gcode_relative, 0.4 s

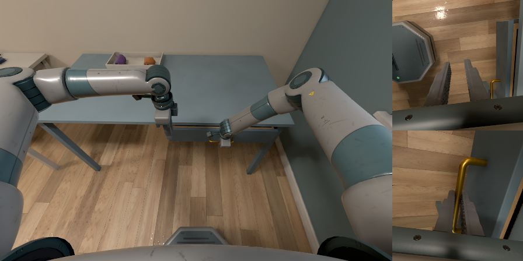R 665 -154 722, 33 -2 -94, 94 -2 33, 12. L 533 110 989, 0 0 -100, 100 0 0, 27. Base. Head 0 52. Camera 132 0 1526, 61 0 -79, 0 -100 0

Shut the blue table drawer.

T1 G91 G1 X6.5 Y0.3 Z0.1 A0.0 B0.0 C0.0 S0.4
